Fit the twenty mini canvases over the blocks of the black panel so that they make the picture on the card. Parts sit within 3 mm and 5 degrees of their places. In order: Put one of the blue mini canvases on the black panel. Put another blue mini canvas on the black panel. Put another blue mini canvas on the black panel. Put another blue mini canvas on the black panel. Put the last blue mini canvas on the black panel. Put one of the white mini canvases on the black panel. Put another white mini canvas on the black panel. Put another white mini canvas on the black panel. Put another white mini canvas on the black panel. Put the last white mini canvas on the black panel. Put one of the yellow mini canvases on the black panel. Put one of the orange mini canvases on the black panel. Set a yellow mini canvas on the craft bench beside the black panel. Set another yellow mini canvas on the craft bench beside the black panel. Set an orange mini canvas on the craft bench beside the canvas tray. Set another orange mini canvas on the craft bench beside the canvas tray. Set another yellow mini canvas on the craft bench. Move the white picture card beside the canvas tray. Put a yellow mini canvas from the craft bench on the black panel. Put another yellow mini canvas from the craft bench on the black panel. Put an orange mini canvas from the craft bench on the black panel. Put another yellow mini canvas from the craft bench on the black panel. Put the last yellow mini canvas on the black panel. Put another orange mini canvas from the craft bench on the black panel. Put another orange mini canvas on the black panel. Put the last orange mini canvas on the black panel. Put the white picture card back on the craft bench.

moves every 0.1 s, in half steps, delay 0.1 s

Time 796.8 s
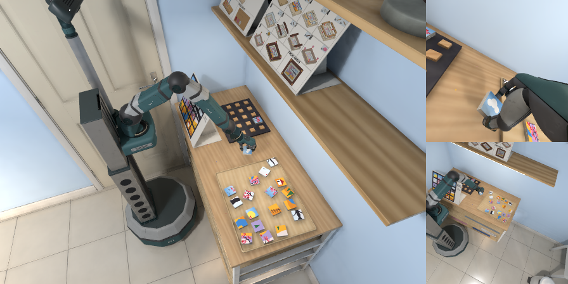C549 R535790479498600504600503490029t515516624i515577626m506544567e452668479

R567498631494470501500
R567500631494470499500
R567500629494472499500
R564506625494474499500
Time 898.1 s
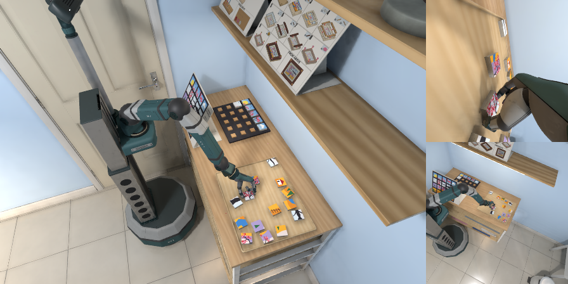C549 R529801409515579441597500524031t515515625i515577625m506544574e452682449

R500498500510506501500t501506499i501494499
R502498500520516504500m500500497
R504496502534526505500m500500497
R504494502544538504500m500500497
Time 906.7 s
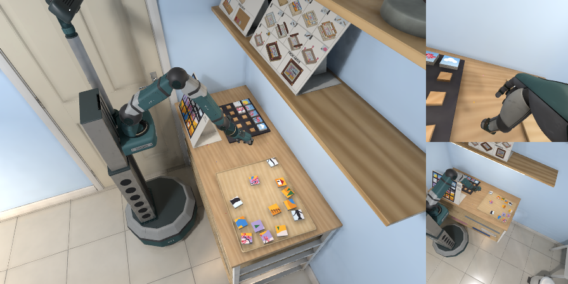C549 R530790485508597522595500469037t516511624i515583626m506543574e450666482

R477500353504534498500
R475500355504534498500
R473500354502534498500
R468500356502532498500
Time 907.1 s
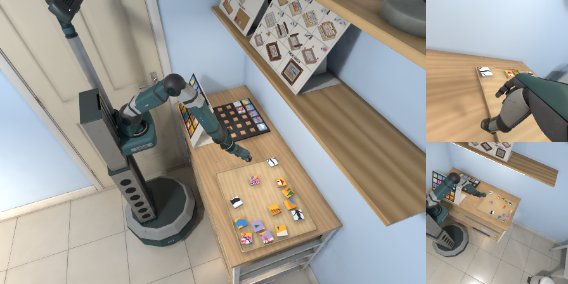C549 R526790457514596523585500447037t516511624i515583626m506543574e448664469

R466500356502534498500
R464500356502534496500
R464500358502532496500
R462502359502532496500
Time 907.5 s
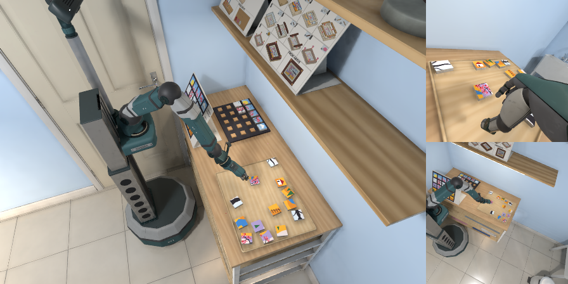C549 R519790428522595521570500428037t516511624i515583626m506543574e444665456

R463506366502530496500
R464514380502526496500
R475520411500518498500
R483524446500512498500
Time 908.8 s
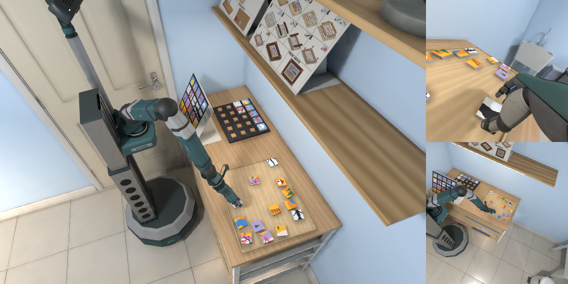C549 R512797398529594517551500414037t516511624i515583626m506543574e441673439

R500518500
R500506500500500500500
hold
hold
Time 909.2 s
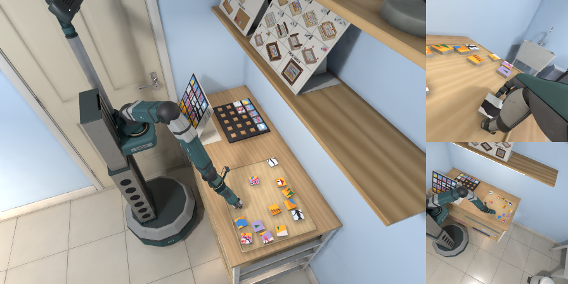C549 R512801398528595517552500414037t516511624i515583626m506543574e443676438

Rt500505500i500495500
hold
hold
Rt500504500i500495500
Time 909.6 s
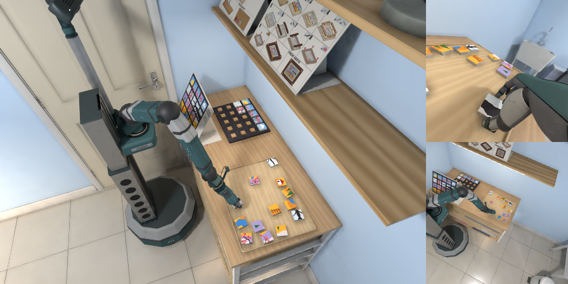C549 R512800398528594517551500414032t516514624i515579626m506543574e443676438

Ri500495500
Rt499500500i500498500
Rt500505499i500495499m500500498
Ri500496499m500500497
R500500500500498500500t500507499i500494499
R502500504495492506500m500500497
R505500511493482511500m500500497
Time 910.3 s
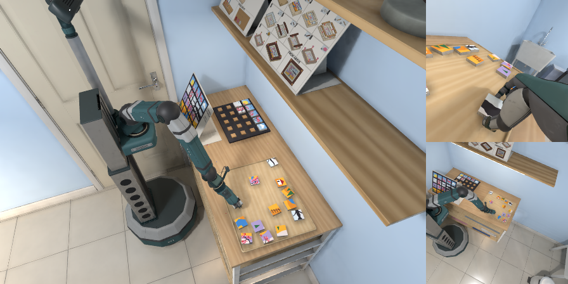C549 R512800398528594517552500414030t515515624i515577625m506544572e443676438

R510498521484466520500m500500497
R515498532477450526500
R516498538469438529500m500500497
R516500542465434527500
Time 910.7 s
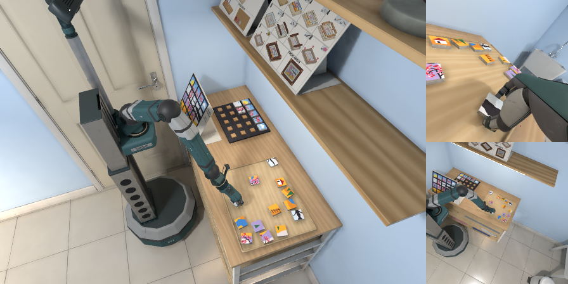C549 R513800402512599511570499428029t515516624i515577625m506544568e444675441

R514500542464434522500
R510502539466440519500
R507502529475456512500
R504496519483474504500
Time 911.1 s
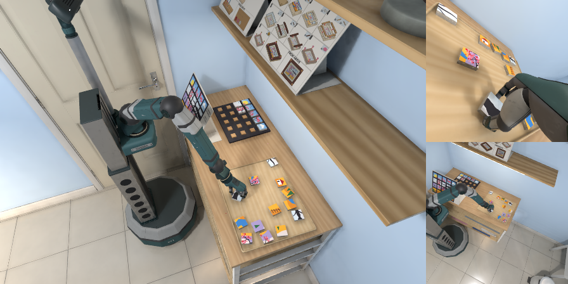C549 R515800409496599488594500466029t515516624i515577625m507544566e446675445

R503476508492488501500
R502456504
R503448510500498500500
R506454523502498500500
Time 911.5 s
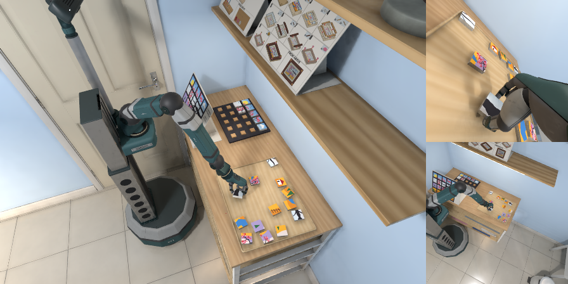C549 R516796411496598479598500478029t515516624i515577625m507544566e445671448

R515470554504492500500
R523490587504488502500
R533498614504482500500
R535500630506480501500
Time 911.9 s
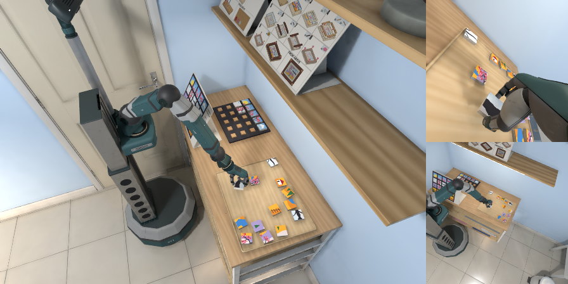C549 R518790421496598480599500484029t515516624i515577625m507544566e444666454

R536500636506480503500
R538500639506480503500
R538500641506480501500
R538500641506480501500
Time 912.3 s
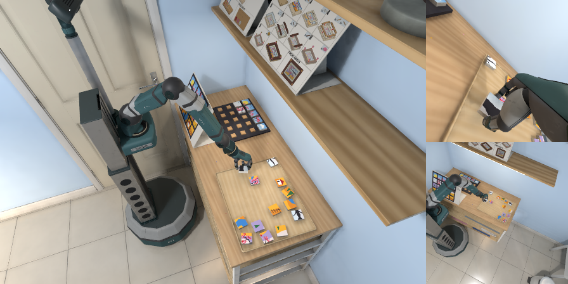C549 R525790447498599483600502498029t515516624i515577625m507544566e448665465

R538500641506482503500
R538500643508482503500
R538500643506482503500
R538500643506482503500
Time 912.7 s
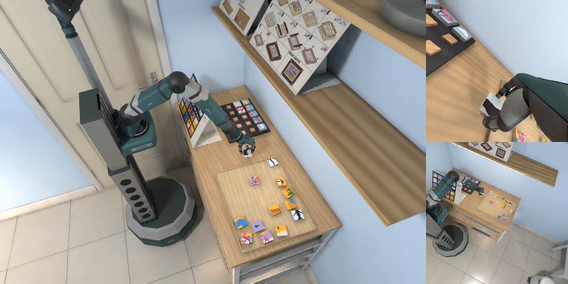C549 R533790475498599487599503511029t515516624i515577625m507544566e451667478

R536500640506484503500
R536500638506484503500
R534504636506486503500
R533510628506486501500
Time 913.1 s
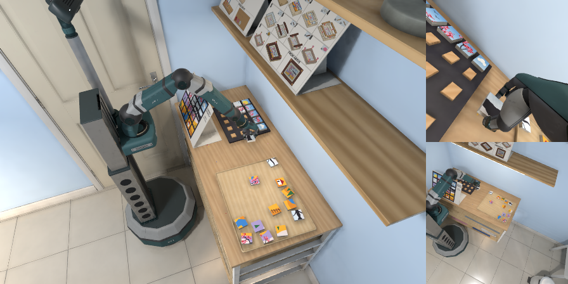C549 R541790503497600490597505524029t515516624i515577625m507544566e454672491

R524518599504490500500
R516524564502494500500
R507518531
R503510512
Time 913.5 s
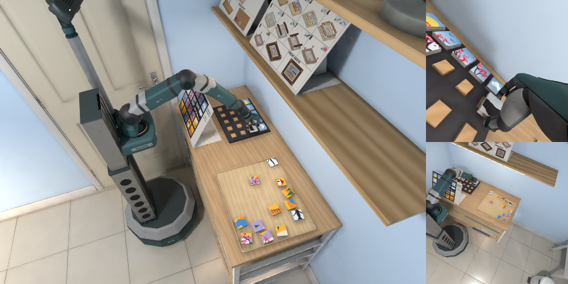C549 R546793523496600492595506531029t515516624i515577625m507544566e457681500

hold
hold
R500500500500500500500
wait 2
R500504504
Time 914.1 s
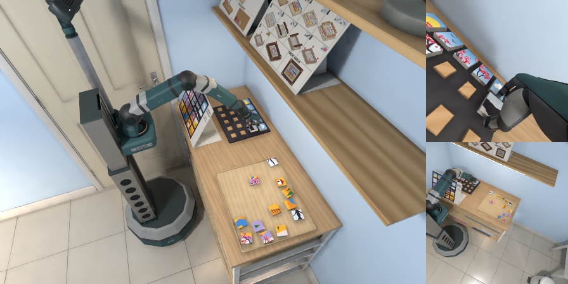C549 R546794525497600493595505531029t515516624i515577625m507544566e457682500

R499508508
R501510506500498500500
R502510502
R498508498500500498500
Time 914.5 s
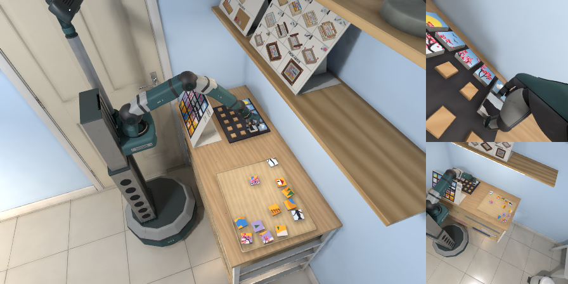C549 R547796526497600493595505532029t515516624i515577625m507544566e458683501

R496506496500500496500
R496506496501500494500
R498506498501500494500
R498506498501500494500
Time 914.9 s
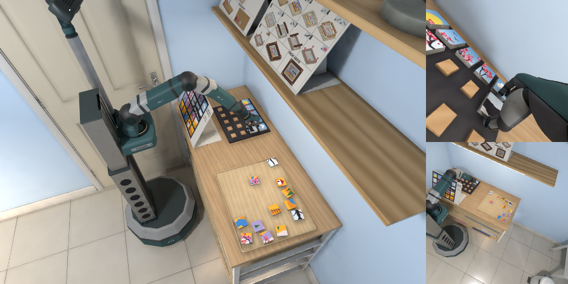C549 R546797526500600493595503532029t515516624i515577625m507544566e458684501

hold
R500502500500500498500
hold
hold
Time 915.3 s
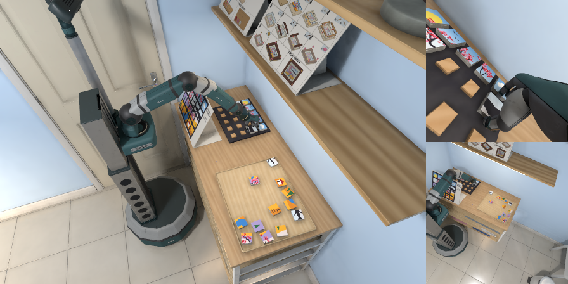C549 R546798525502600494595500532029t515516624i515577625m507544566e458684501

hold
R498500498t500503500i501497500
R496500498t500499500i500499500
Rt500498500i500502500
Rt500496500i500503500
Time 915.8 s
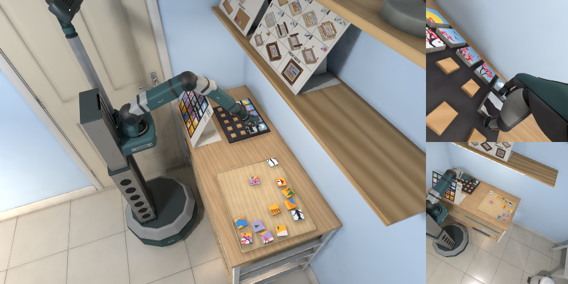C549 R546798525502600494595500532030t515515624i515578625m507544566e458683501

R501498492500502500500
R504494484500504500500t500498500
R509486471500506500500
R512476461500508500500
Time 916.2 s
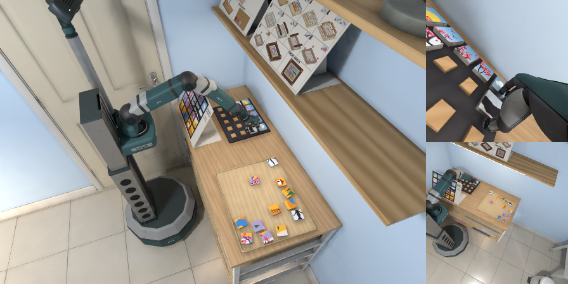C549 R546798523502600494595500531035t515512624i515581625m507544566e458683500

R514464457500508500500
R514460459500506500500t500499500i500502500m500500503
R514470459496502500500m500500506
R517488449492498497500m500500506
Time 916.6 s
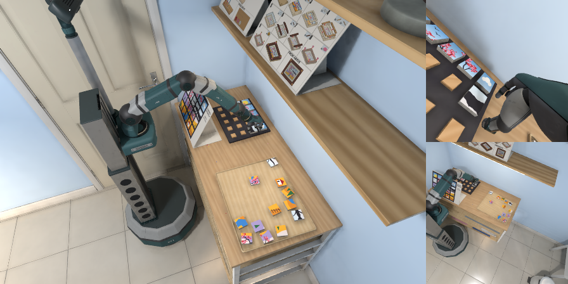C549 R549791515502600494597500526035t515512624i515581625m507543567e457679496

R528498424486492497500m500500505
R537500395481490494500
R543500378477488492500
R543502372475488491500m500500501
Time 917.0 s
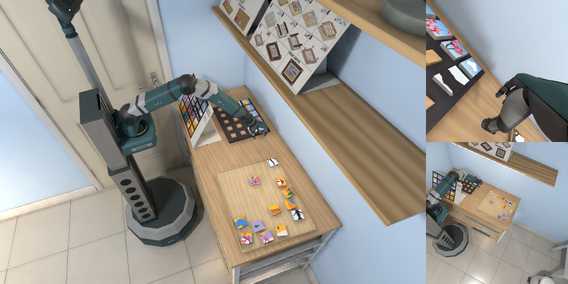C549 R555790498505598483595500531036t515511624i515582625m507543573e458680490

R545502370475488491500
R543506372475490489500
R538512385479492490500
R532520405483494492500
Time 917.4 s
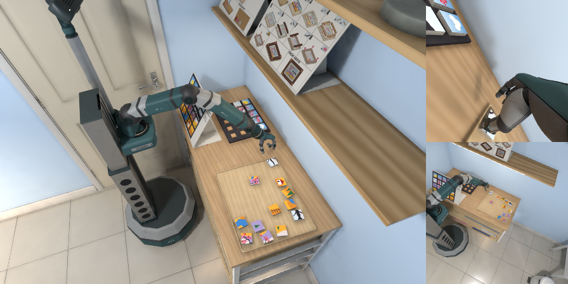C549 R565790472514593467592500538036t515511624i515582625m506543574e461686479

R520522440488496495500
R509518471
R501510490
hold
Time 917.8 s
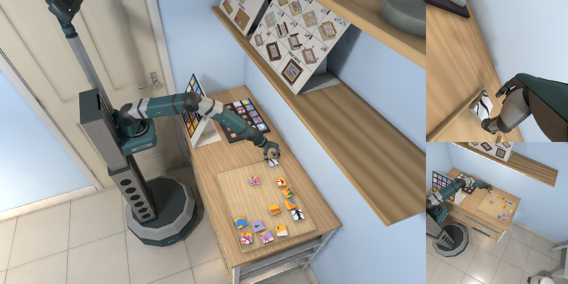C549 R568794461517591461592500540036t515511624i515582625m506543574e463694474

hold
hold
R500504500
R500510500
R500518500
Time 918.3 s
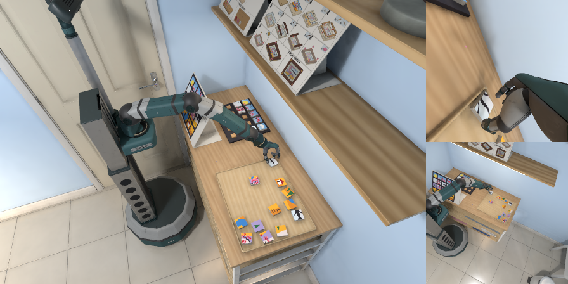C549 R568795461517590461592500540036t515511624i515582625m506543574e463694474

R498520500
R494516499
R488506497498500500500
R481502492
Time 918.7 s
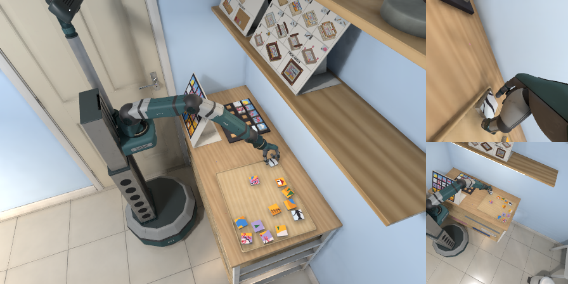C549 R568798461517590461592500540036t515511624i515582625m506543574e464696474

R475500489498500498500
R481500492
R490496495
R498488500
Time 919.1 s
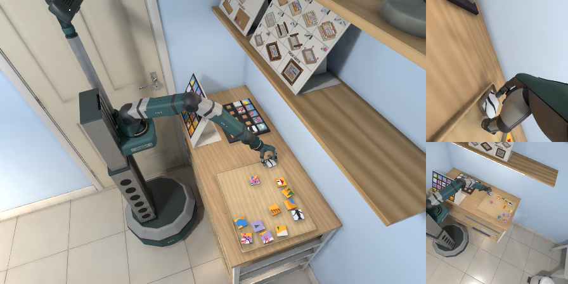C549 R564798459518590460592500540037t515511624i515583625m506543574e463693473

R504480500
R504480502
R504486502
R502492500
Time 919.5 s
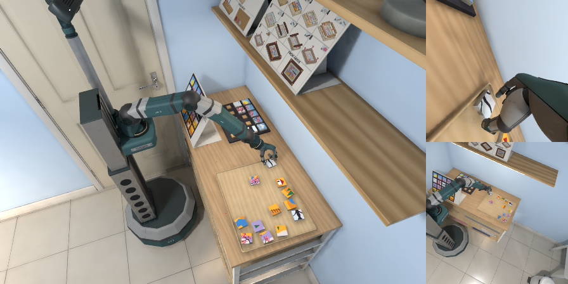C549 R564795459518590460592500540037t515511624i515583625m506543574e462691473

hold
R500500500
hold
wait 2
R502512500
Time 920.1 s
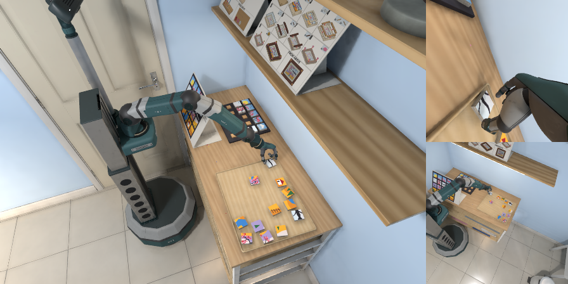C549 R564795459518590460592500540037t515511624i515583625m506543574e462690473

R504524500502500502500
R504530502502502502500
R504526502
R502516502
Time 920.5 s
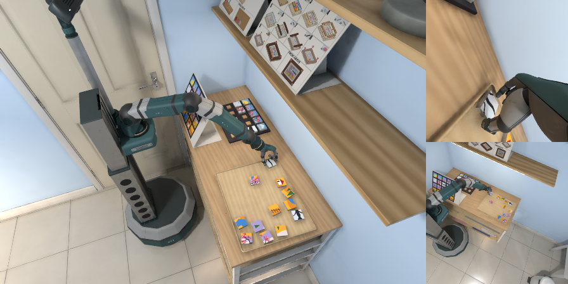C549 R565799459517590461592500540037t515511624i515583625m506543574e463694473

hold
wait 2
R500500500t500505500i500495500
hold
Ri500495500
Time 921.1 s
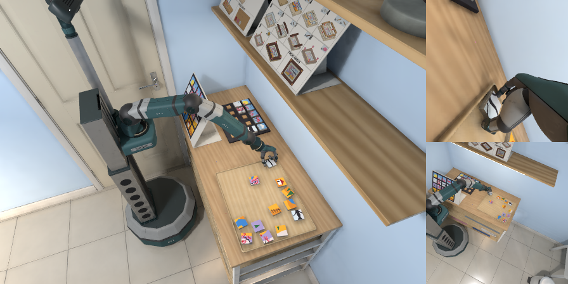C549 R565801459517590461592500540036t515512624i515582625m506543574e463695473

Rt500504500i500495500
Rt500499500i500499500
Rt501504500i501495500m500500499
R500490500m500500497
R500470500t501506499i501494499
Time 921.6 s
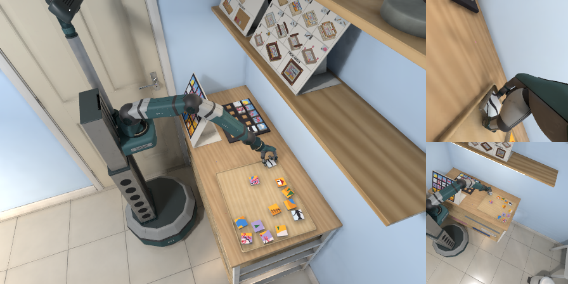C549 R565801459517590461592500540030t515515624i515577626m506543574e463695473

R498454500502502500500t500507499m500500497
R496444502504504502500m500500497
R492452503513514509500m500500497
R485466507526530517500t500506500m500500497
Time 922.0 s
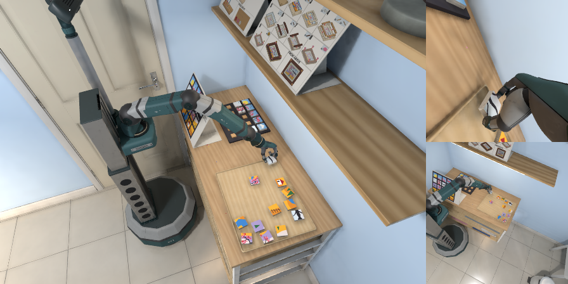C549 R565791460515591462593500538029t515516624i515577625m507543570e462689473

R477478508538546524500
R469480509545560529500
R465480510545568531500
R463482510543572532500
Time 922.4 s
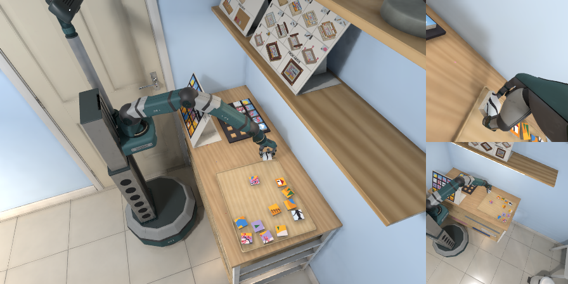C549 R558787463490599489599511505029t515516624i515577625m507543567e460686473

R463486512537574534500
R461488512533576535500
R459490512528576537500
R459494512522578536500
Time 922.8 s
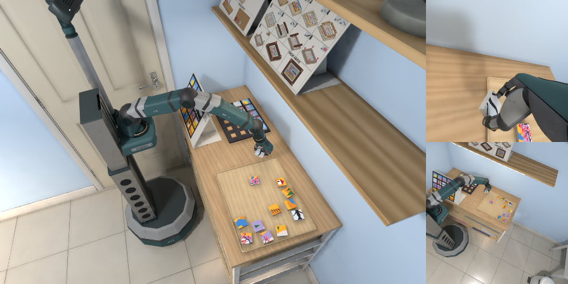C549 R550784467470592525584538461029t515516624i515577625m507543567e460686472

R457498512516578538500
R454500513512580537500
R454502515506578539500
R454506519500578540500
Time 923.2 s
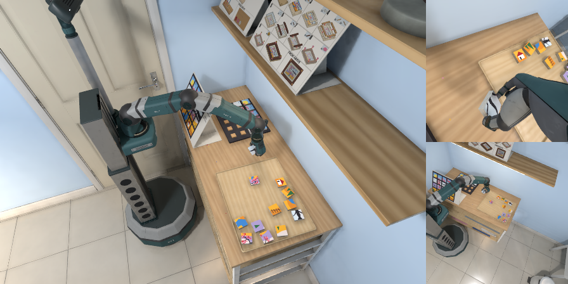C549 R541782470470580552539560430029t515516624i515577625m507543567e461687472

R454510519496576540500
R454510521490574541500
R453512523484572541500
R453514525478568542500
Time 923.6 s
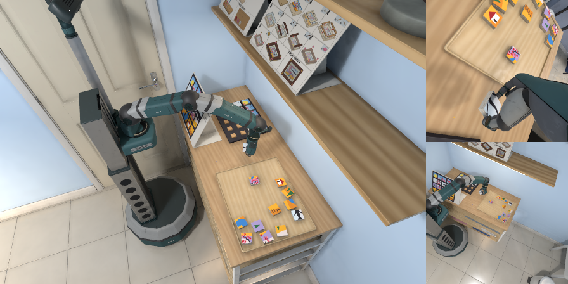C549 R531784474480576563480559422029t515516624i515577625m507543567e462690473

R455514526474566542500
R455516526468564543500
R457520528464558543500
R459524528460552540500
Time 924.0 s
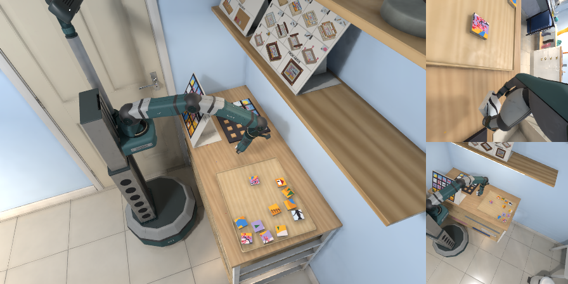C549 R522787479486583554432531434029t515516624i515577625m507543567e464697476

R466538523463542532500
R476558516472528523500
R487564507485514513500
R494554503493506505500
